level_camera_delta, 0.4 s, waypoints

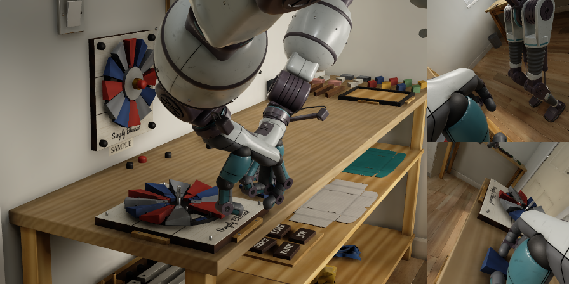R 116 529 1494, -5 100 -5, -63 -7 -77, 16, tips 24 32 133, 26 82 135, 9 54 90. L 74 429 1111, -1 100 0, -84 0 -55, 26, tips 25 -26 134, 25 -90 135, 9 -54 93. Base. Camera 531, 1 27 96, 100 -2 0

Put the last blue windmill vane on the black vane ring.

R500483500500500500485t502517494i503483493m500500494 L500500500500500500499t500500500i500500500m500500500 B500500500
